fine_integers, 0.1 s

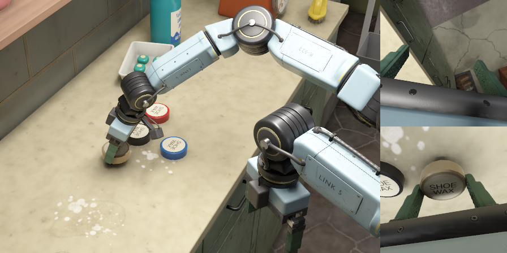R 484 -633 42, 23 -24 -94, 71 70 -1, 70. L 419 -49 289, 0 0 -100, 0 100 0, 110. Camera 881 540 1078, -36 -70 -62, -90 44 2
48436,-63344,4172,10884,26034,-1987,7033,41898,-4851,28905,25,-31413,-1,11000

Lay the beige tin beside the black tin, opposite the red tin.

48447,-63347,3010,10876,26024,-1982,5489,41903,-4861,28897,24,-31412,-3,11000
